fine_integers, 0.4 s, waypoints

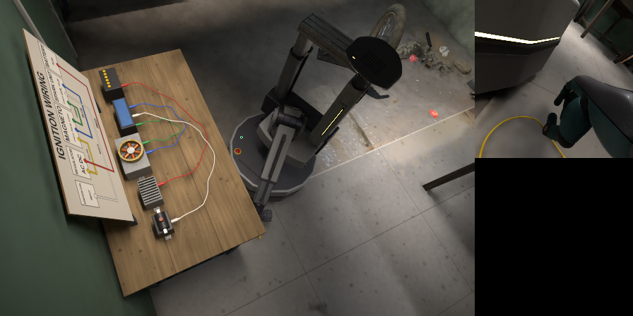R 350 229 106, -4 -8 -100, -83 56 -1, 3, tips 17 33 104, 18 65 105, 6 36 86, -9 31 79, -18 32 70. Base. Camera 977 204 2019, -38 -18 -91, -66 74 14
35043,22932,10603,14437,-27059,763,297,1738,3255,10401,1814,6463,10476,636,3642,8632,-904,3142,7862,-1813,3196,7042,0,0,0

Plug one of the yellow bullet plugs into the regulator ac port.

35017,22913,5607,14436,-27066,756,316,1734,3193,10401,1821,6436,10509,627,3658,8656,-910,3126,7787,-1756,3218,7103,-4,-8,0
